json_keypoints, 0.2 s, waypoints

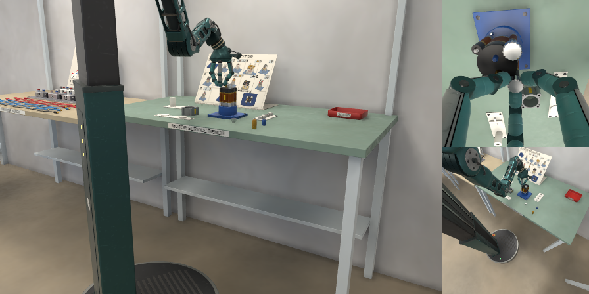R 453 307 1001, 0 0 -100, -100 5 0, 17, tips 0 -16 151, 14 8 151, -15 8 151. Base. Camera -300 -1185 1166, 43 86 -26, 89 -45 0
{"arm": {"points": [453.1, 306.5, 1120.7, 471.0, 305.6, 1000.6, 434.3, 307.4, 1000.7], "thumb": [0.0, -16.3, 150.9], "index": [14.5, 8.3, 151.5], "middle": [-14.7, 8.5, 150.9]}, "base": [0.0, 0.0, 0.000]}

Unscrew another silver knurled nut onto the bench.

{"arm": {"points": [453.4, 306.1, 1121.2, 463.4, 310.2, 1001.2, 443.0, 302.2, 1001.2], "thumb": [0.0, -7.9, 146.9], "index": [1.9, 0.8, 144.0], "middle": [-2.7, 1.5, 144.4]}}
